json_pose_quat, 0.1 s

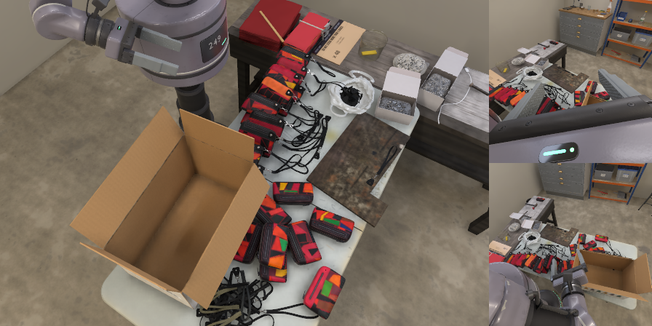R 260 -289 527, 80 45 -40, 57 -78 26, 104. Camera 749 -745 1127, -28 43 -86, 85 53 -1
{"arm": {"position": [0.260, -0.289, 0.527], "rotation": [0.063, -0.770, -0.325, -0.546], "gripper": 0.104}}

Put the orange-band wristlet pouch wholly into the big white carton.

{"arm": {"position": [0.283, -0.263, 0.521], "rotation": [0.055, -0.802, -0.312, -0.506]}}
